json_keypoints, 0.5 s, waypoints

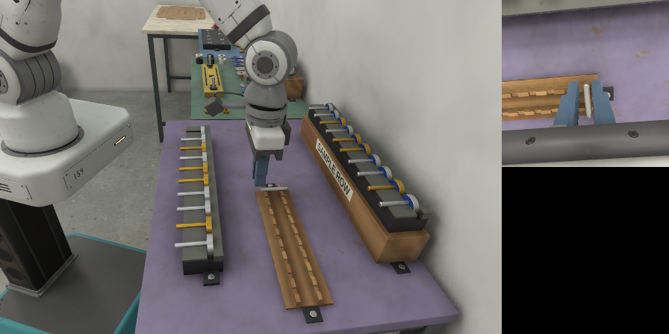R 572 -21 53, 0 0 -100, -40 92 1, 14. Camera 653 -493 404, -17 81 -57, 97 25 7
{"arm": {"points": [573.0, -21.1, 173.2, 579.2, -36.1, 53.1, 565.7, -5.1, 53.3]}}

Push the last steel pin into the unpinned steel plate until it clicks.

{"arm": {"points": [574.4, -19.5, 146.1, 580.4, -34.5, 26.0, 567.3, -3.4, 26.2]}}
